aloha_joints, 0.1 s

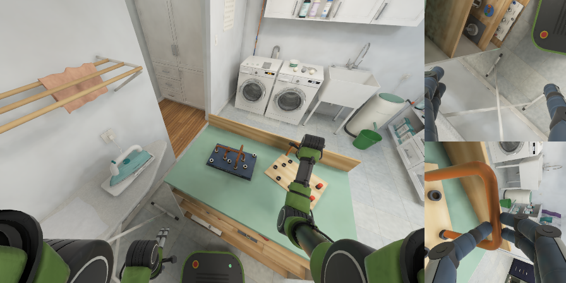R joints 24 24 93 -6 -99 17, 662 -532 1067, 63 -58 -51, 38 -35 86, 9, tips 0 -12 145, 12 13 147, -12 14 146. L joints 1 -53 141 0 -102 2, 181 224 912, 44 3 -90, -90 -5 -44, 126, tips 0 75 145, 12 -74 147, -12 -74 147. Torso joints 706. Base. Camera 111 1 1711, 68 2 -73, 4 -100 0
[0.024, -0.922, 2.465, 0.006, -1.783, 0.032, 1.00, 0.000, 0.075, 0.145, 0.012, -0.074, 0.147, -0.012, -0.074, 0.147, 0.413, 0.419, 1.625, -0.107, -1.726, 0.299, 0.07, 0.000, -0.012, 0.145, 0.012, 0.013, 0.147, -0.012, 0.014, 0.146, 0.706, 0.000, 0.000, 0.000]

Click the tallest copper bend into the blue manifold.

[0.025, -0.922, 2.466, 0.006, -1.783, 0.032, 1.00, 0.000, 0.075, 0.145, 0.012, -0.074, 0.147, -0.012, -0.074, 0.147, 0.314, 0.420, 1.721, -0.107, -1.829, 0.310, 0.00, 0.000, 0.008, 0.134, 0.012, -0.003, 0.139, -0.012, -0.002, 0.140, 0.706, 0.000, 0.000, 0.000]
